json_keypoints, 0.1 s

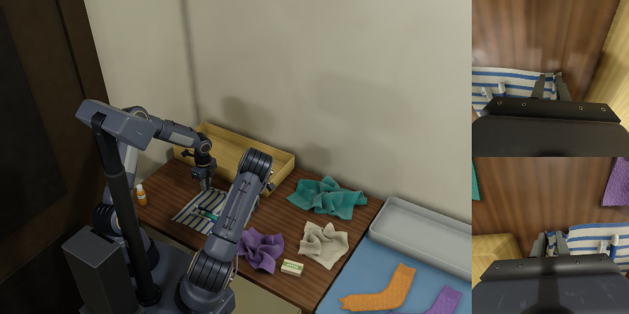R 529 -42 22, 0 0 -100, -100 0 0, 22. L 520 188 21, -1 0 -100, 100 -1 -1, 22. Base. Camera -607 -828 1376, 62 47 -63, 57 -82 -5
{"right": {"points": [528.4, -42.6, 142.2, 549.5, -42.4, 22.3, 507.5, -42.3, 22.2]}, "left": {"points": [520.4, 188.4, 141.1, 540.6, 188.0, 21.0, 498.9, 188.3, 21.2]}, "base": [0.0, 0.0, 0.000]}

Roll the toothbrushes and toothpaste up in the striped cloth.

{"right": {"points": [527.3, -42.3, 153.5, 548.5, -42.0, 33.5, 506.5, -41.9, 33.5]}, "left": {"points": [519.2, 187.8, 153.3, 539.5, 187.3, 33.2, 497.8, 187.7, 33.4]}}
